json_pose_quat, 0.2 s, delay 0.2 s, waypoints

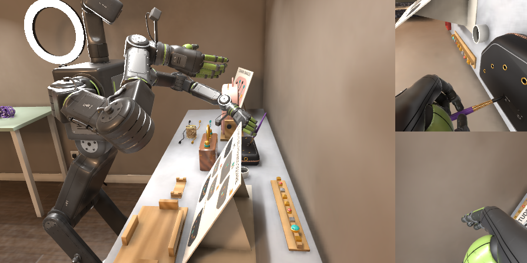R 412 -19 508, 45 89 -2, 82 -43 -38, 96, tips 15 -12 123, 21 106 124, 4 106 125, -13 107 122, -28 104 102. L 563 311 121, 82 4 -58, -6 100 -2, 0, tips 17 -35 107, 19 -54 108, 7 -45 63, -10 -43 56, -22 -42 51. Base. Camera 557 -863 577, -21 91 -35, 98 21 -5
{"right": {"position": [0.412, -0.019, 0.508], "rotation": [0.476, -0.669, -0.247, -0.516], "gripper": 0.096, "thumb": [0.015, -0.012, 0.123], "index": [0.021, 0.106, 0.124], "middle": [0.004, 0.106, 0.125], "ring": [-0.013, 0.107, 0.122], "little": [-0.028, 0.104, 0.102]}, "left": {"position": [0.563, 0.311, 0.121], "rotation": [0.460, -0.032, 0.887, 0.003], "gripper": 0.000, "thumb": [0.017, -0.035, 0.107], "index": [0.019, -0.054, 0.108], "middle": [0.007, -0.045, 0.063], "ring": [-0.010, -0.043, 0.056], "little": [-0.022, -0.042, 0.051]}, "base": [0.000, 0.000, 0.000]}

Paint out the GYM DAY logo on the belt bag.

{"right": {"position": [0.411, -0.019, 0.509], "rotation": [0.476, -0.668, -0.247, -0.516]}, "left": {"position": [0.556, 0.361, 0.123], "gripper": 0.001, "thumb": [0.019, -0.044, 0.103], "index": [0.021, -0.044, 0.102], "ring": [-0.011, -0.042, 0.057]}}
